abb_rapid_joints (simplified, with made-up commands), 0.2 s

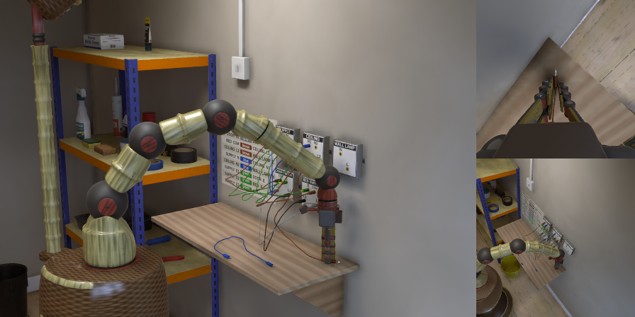R joints 44 35 28 63 -1 51 25, 546 -500 20, 2 -3 -100, -93 -37 -1, 10. Torso joints 194. Base. Camera -1266 -1382 854, 80 55 -24, 57 -82 0
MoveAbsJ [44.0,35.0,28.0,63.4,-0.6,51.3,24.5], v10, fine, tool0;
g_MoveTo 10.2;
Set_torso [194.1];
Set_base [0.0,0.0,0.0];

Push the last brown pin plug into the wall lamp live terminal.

MoveAbsJ [44.0,34.8,28.0,63.7,-0.7,51.5,24.6], v10, fine, tool0;
g_MoveTo 0.0;
